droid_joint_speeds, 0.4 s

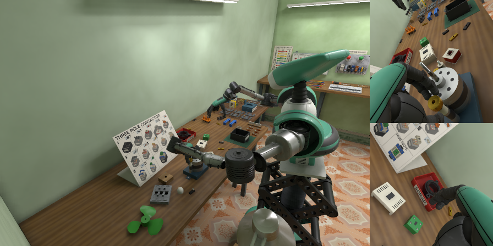R joints 59 54 -39 122 59 -85 31, 493 -170 1007, 1 0 -100, 94 34 0, 88, tips 15 -5 125, 24 98 125, 7 98 126, -10 40 66, -21 39 59. L joints 93 63 -95 85 135 -65 -74, 508 235 918, -4 -18 -98, -13 98 -17, 28, tips 14 -26 125, 24 -68 126, 6 -68 125, -10 -41 62, -21 -40 57. Torso joints 241. Base. Camera 112 1028 1578, 42 -79 -44, -89 -45 -4

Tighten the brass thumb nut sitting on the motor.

[0.00, 0.00, 0.00, 0.00, 0.00, 0.00, 0.00, 0.08, 0.000, 0.000, 0.000, 0.000, 0.000, 0.000, 0.000, 0.000, 0.000, 0.000, 0.000, 0.000, 0.000, 0.000, 0.000, 0.37, 0.38, -0.41, 0.77, -1.11, 0.91, 2.28, 0.72, 0.000, 0.000, 0.000, 0.000, 0.000, 0.000, 0.000, 0.004, 0.001, 0.000, -0.002, 0.007, 0.001, 0.002, 0.003, -0.001, 0.000, 0.000, 0.000]
